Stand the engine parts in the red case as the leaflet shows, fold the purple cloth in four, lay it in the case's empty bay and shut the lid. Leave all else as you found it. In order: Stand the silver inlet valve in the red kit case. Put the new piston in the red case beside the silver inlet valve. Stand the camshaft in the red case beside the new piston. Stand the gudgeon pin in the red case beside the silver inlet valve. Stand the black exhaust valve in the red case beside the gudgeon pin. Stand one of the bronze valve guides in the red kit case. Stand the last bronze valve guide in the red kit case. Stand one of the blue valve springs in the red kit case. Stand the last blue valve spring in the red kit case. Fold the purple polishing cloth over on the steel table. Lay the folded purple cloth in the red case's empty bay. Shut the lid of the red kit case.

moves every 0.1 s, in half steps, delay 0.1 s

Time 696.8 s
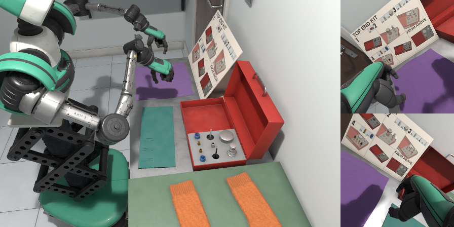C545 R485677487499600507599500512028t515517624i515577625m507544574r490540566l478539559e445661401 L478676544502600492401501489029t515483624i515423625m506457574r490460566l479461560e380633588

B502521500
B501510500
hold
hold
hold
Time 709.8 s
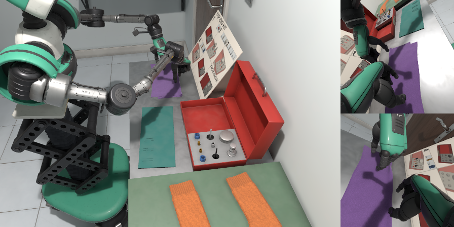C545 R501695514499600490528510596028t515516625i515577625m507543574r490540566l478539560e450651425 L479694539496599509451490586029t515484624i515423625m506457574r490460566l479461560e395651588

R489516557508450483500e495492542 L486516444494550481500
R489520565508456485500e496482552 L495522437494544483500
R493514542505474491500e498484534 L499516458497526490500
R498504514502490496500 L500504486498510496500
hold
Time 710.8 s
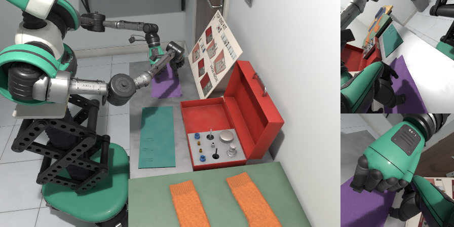C545 R499699528515599501488501599028t515516625i515577625m507543574r490540566l478539560e449649436 L476698526514599502489500599029t515484624i515423625m506457574r490460566l479461560e396656585

R490536503500508500500e501504490 L489536507500506500500
R494528501e501502494 L494528503500504500500
R498518500e500498498 L498518500
Re502494498
L500506502t500499500
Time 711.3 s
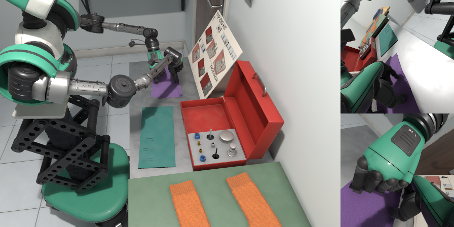C545 R497705528515599500492501600028t515516625i515577625m507543574r490540566l478539560e449649434 L475705526514599501492500600029t515484624i515423625m506457574r490460566l479461560e394657585

R502506500
hold
hold
Rt501503500i500498500 L502506500t500497500i500503500
R502508500t501505500i500495500e502494498 L502508498t500495500i500505500
Re504492496 L500508500
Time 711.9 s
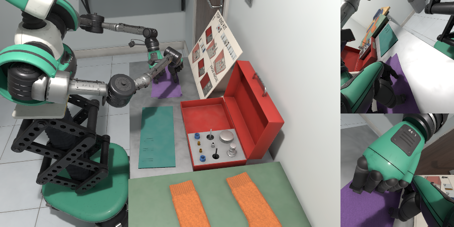C545 R497705528515599500492501600028t515516624i515576625m507543574r490540566l478539560e449649434 L475705526515599501492500600028t515483624i515423625m506457574r490460566l479461560e394657585

R500508498i500496500 Lt501495500i500505500
Rt501505500i500496500 Lt501496500i500505500
Rt501505500i500495500 L502508504t501496500
Rt501505500 Lt501496500i501505500
Rt501505500i500495500 Lt500496500i500505500
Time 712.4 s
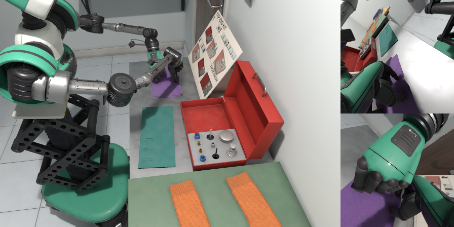C545 R497705528515599500492501600022t514520625i515570625m507543574r490540566l478539560e450647434 L475705526515599501492500600021t514479624i515428625m506457574r490460566l479461560e394657585

Rt501505500i500495500 Lt500495500i500505500
Rt501505500i500495500 Li500505500
Rt501506500i500494500 Lt501495500i501505500
Rt502506500i501494500 L500508502t501495500i501506500
Rt502506500i501494500 Lt501495500i501506500
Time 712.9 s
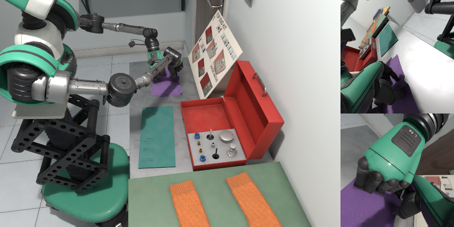C545 R497705528515599500492501600014t513525625i515565626m507543574r490540566l478539560e450647434 L475705526515599501492500600014t514474625i515433625m506457574r490460566l479461560e394657585

R502508498t501506500i501493500 Lt500495500i500505500
Rt501505500i501493500 Lt500495500i500505500
Rt501505500i501493500 Lt500495500i501505500
Rt501506500i501491499 Lt501495500i501506500
Rt500506500i501491498 Lt500495500i501506500
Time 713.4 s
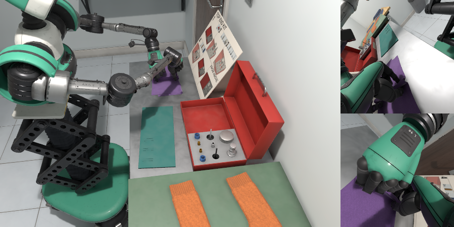C545 R497705528515599501492500600003t514533625i516558627m507543574r490540566l478539560e450647434 L475705526515599501492500600003t515467625i516440626m506457574r490460566l479461560e394657585

Rt500506500i501491498 Lt500495500i501506500
Rt501506498 Lt500494500i501506500
Rt502514495i503484494m500500498r500500498l501500498 Lt500493499i500502499
Rt503523491i505476490m500500497r500500497 Lt500492499
Rt503526490i505475488m500500497l501500497 Lt501486496i502513496m500500499l500500499
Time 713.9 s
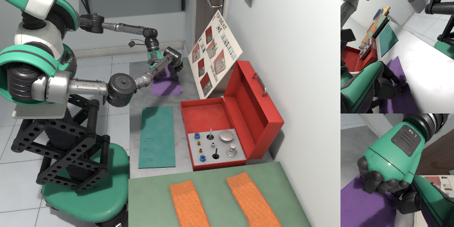C545 R497705528515599501492501600000t514534625i516553626m507543573r490540566l478539559e450647434 L475705526515599501492500600000t514464626i516444627m506457574r490460566l479461560e394657585

Rm500500497r500500497 Lt503478492i504521492m500500497r500500497l500500497
Rm500500497r500500497l501500497 Lt504472488i505527488
Rm500500497 Lt505472489m500500497r500500497l501500497
Rm500500497r500500497l500501498 L500508502t505471489m500500497r500500497l501499498
Rm500500497l500500498 Lm500500497r500500497l501499498
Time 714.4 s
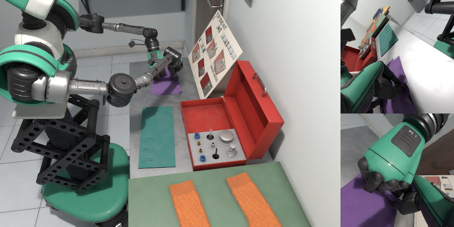C545 R497705528515599501492501600000t514535625i517550625m507543568r490540561l479539555e450647434 L475705526515599501492500600000t512463625i517449626m506457571r490460563l479461557e394657585

R502498498m500500497r500501497l500500498e504490496 L500498502i504524488m500500497r500500497l500500498
R500472498m500500497l500501498e514472487 L502472500m500500497r500500497l500500498
R501442494i504478490m500501498r500501498e517462476 L502442496m500500497l500500498
R498420486502500496500r500501498l500501499e520462466 L499420488500500496500t505477492i503520491m500500497r500499497l500499498
R499410478501500492500m500501499l500501499 L501410478501500492500t504484495i501514495m500500497l500499498
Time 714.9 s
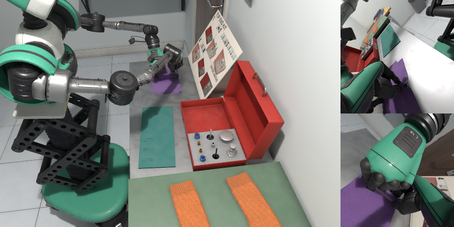C545 R497699528515599500492501600000t515535625i517550625m507543564r490541558l478540552e452643431 L475699526514599501492500600000t512461625i518448626m506457567r490460559l479460554e395656586

R503406472501498490500m500501499r500501499 L503408470501502492500i501513495
R512412465501498492500t503527490i504479489r500502499l500501499 L514412463501500492500m500499498r499499499l500499499
R529424461501498494500 L529426457501498492500l500499499
R539436456501496494500 L540438452501496492500r499498499
R545444455501496494500 L546446451501496492500m500499499
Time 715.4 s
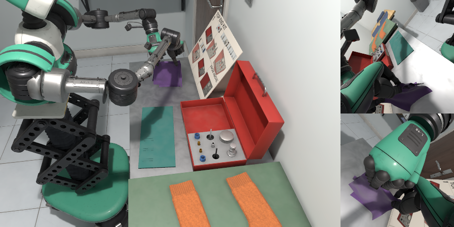C545 R500676520523597502491500600000t515535625i517549625m507545563r490543556l478542551e456633420 L479675518522598503492499600000t511463626i517449625m506456563r490459556l478458551e403652584

R541458462499496494500 L539458458501496494500
R522478480e503482494 L521478478t505482495i503513495r500499500
hold
R500498502500500500500 Li502512495
hold
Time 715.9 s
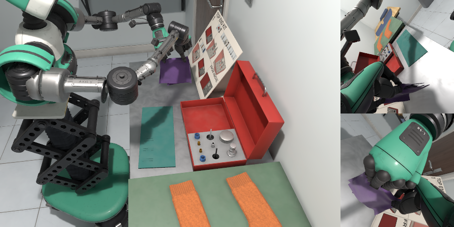C545 R508667512527596503488501599000t515535625i517549625m507545563r490543556l478542551e457629417 L487667510525597504489499599000t512463626i519449626m506455562r490457556l478458551e413651578

R500500498
Li501515495
L498500498
hold
hold
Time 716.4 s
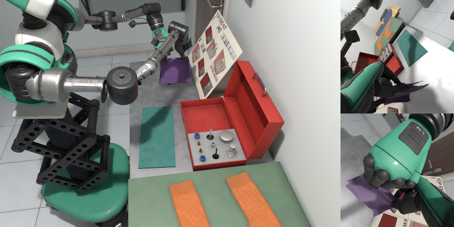C545 R509667512527596503488500599000t515535625i517549625m507545563r490543556l478542551e457629417 L487667510526597504489499599000t510461625i516447626m506455562r490457556l478458551e413651578

hold
hold
hold
hold
hold
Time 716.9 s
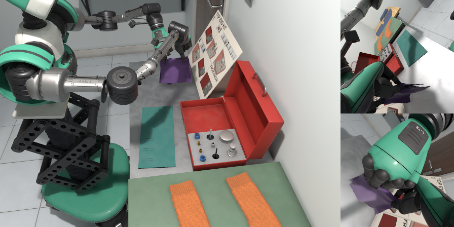C545 R508667512527596503488500599000t515535625i517549625m507545563r490543556l478542551e457629417 L487667510526597504489499599000t510461625i516447626m506455562r490457556l478458551e413651578

hold
hold
hold
hold
hold
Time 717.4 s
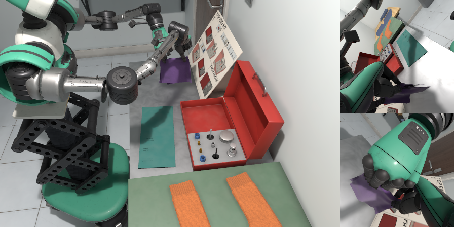C545 R508667512527596503488501599000t515535625i517549625m507545563r490543556l478542551e457629417 L487667510526597504489499599000t510461625i516447626m506455562r490457556l478458551e413651578

hold
hold
hold
hold
hold
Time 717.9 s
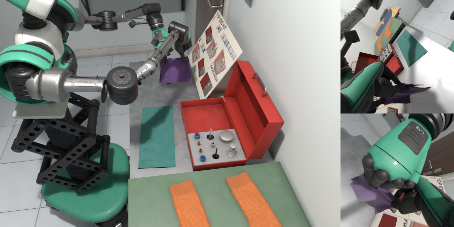C545 R508667512527596503488501599000t515535625i517549625m507545563r490543556l478542551e457629417 L487667510526597504489499599000t510461625i516447626m506455562r490457556l478458551e413651578

hold
hold
hold
R528486469499500494500 L528486467499500494500
R557472438497500488500 L558474436497500488500
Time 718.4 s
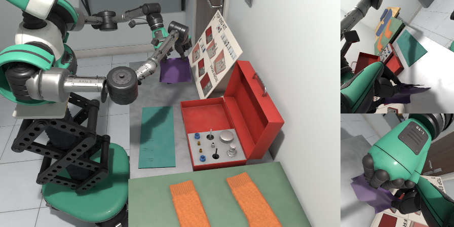C545 R508667512527596503488501599000t515535625i517549625m507545563r490543556l478542551e457629417 L487667510526597504489499599000t511461625i516447626m506455562r490457556l478458551e413651578

R571468422500500486500 L570468419498500486500i503515494
R570472419500500486500 L568470419498500486500t506481494i503518493
R562478416495500487500 L560476416496500485500t506478493i504520492
R554484416491498487500e496484465 L552484411494500485500t505476492i502522491
R549490409491498487500 L547492405492498485500t505474490i502523489
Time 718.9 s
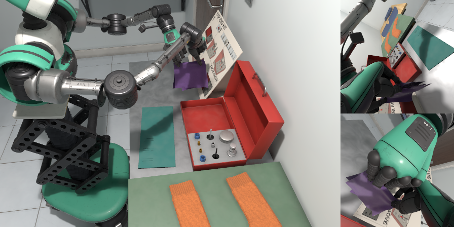C545 R526660492538593501488504599000t515535625i517549625m507545563r490543556l478542551e457626409 L504660490536593501489503599000t512461626i519448626m506455562r490457556l478458551e429649562

R543496404489500487500 L542498400490498485500t507472489i505525488
R537506402489500489500 L536502399487498486500
R531508403489500491500 L531504401487500488500
R523510408489500493500 L523508406489500491500e515500443
R516512415488500497500 L512514411489500495500
